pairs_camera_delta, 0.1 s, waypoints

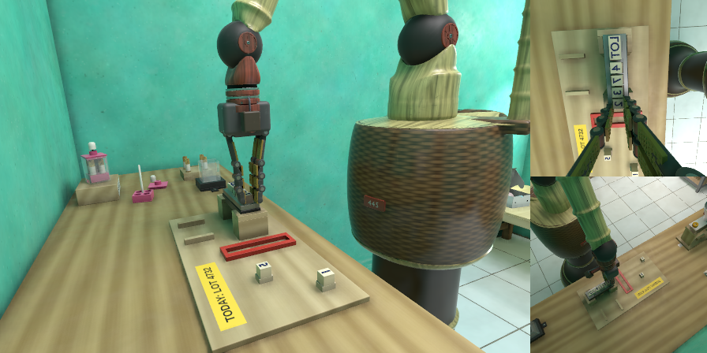R -33 32 641, 4 97 26, 93 -14 35, 18. Camera 295, -4 -97 -26

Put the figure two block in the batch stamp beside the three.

position x=+0 y=+3 z=+1 rotation rx=+0.0 ry=+0.0 rz=+0.1 grip=+8
